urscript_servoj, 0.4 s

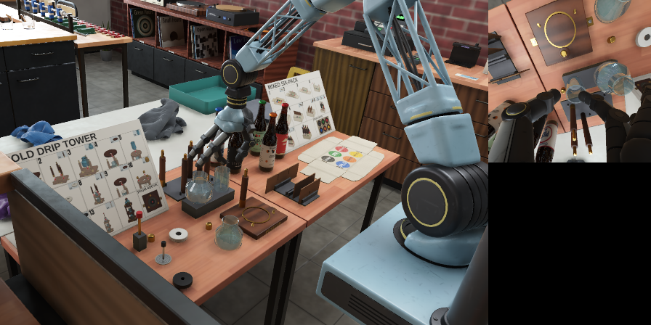R joints 21 37 18 103 -16 42 -67, 716 -89 163, 0 0 -100, 31 95 0, 32, tips 0 -29 176, 30 124 157, 0 27 178, -30 124 157. Torso joints 505. Base. Camera -95 791 772, 58 -67 -46, -72 -69 10
servoj([0.3642, 0.6536, 0.3065, 1.8014, -0.2810, 0.7326, -1.1667])
rq_move(201)
set_thumb([0.000, -0.029, 0.176])
set_index([0.030, 0.124, 0.157])
set_middle([0.000, 0.027, 0.178])
set_ring([-0.030, 0.124, 0.157])
set_torso([0.505])
set_base([0.000, 0.000, 0.0000])

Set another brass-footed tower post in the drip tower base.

servoj([0.3269, 0.7659, 0.2875, 1.5085, -0.2529, 0.9041, -1.1236])
rq_move(197)
set_thumb([0.000, -0.030, 0.176])
set_index([0.030, 0.125, 0.157])
set_middle([0.000, 0.028, 0.178])
set_ring([-0.030, 0.125, 0.157])
set_base([0.000, 0.000, -0.0001])
